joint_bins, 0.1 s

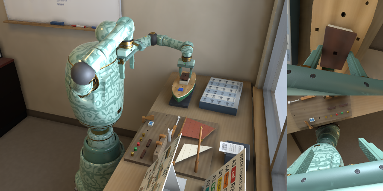R joints 148 47 -86 112 -97 143 -160, 303 -199 1279, 0 0 -100, 0 -100 0, 110. L joints 108 71 -100 97 -126 111 -99, 474 440 988, -1 7 -100, -100 -1 0, 59. Torso joints 305. Base. Camera 752 -1245 1800, -29 82 -50, 94 33 -1

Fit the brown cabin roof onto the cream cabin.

128 128 128 128 128 128 128 255 128 127 127 128 126 129 128 113 128 128 128 128
